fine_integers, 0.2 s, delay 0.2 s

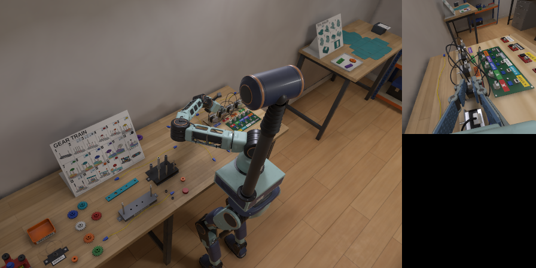R 515 -302 95, 3 -78 -62, -100 -3 -1, 18. Base. Camera -479 892 1384, 49 -51 -71, -65 -76 9
51508,-30178,9455,17109,-16657,8352,1812,0,0,0

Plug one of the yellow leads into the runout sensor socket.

51424,-29499,9695,17102,-16646,8345,1798,-4,11,0
